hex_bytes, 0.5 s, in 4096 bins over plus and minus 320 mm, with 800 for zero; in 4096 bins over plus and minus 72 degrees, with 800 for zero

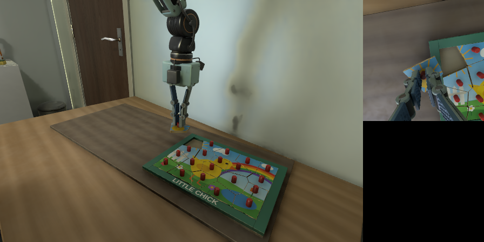R 2 254 577, 0 100 1, 86 0 -50, 11. Base. Camera 1061, 2 41 91, 100 -4 0

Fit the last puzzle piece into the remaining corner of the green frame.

7E28DE810801808364FFF800800800
